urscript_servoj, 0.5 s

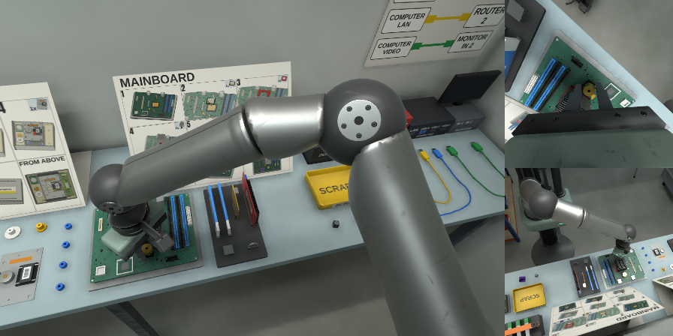R joints -5 53 56 97 -51 59 -145, 440 371 51, 0 0 -100, -70 72 0, 27. Torso joints 503. Base. Camera 135 258 668, 60 -20 -78, -24 -97 6
servoj([-0.0948, 0.9292, 0.9821, 1.6904, -0.8921, 1.0350, -2.5222])
rq_move(192)
set_torso([0.503])
set_base([0.000, 0.000, 0.0000])

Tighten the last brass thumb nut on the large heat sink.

servoj([-0.0955, 0.9307, 0.9827, 1.6904, -0.8938, 1.0353, -2.5322])
rq_move(218)
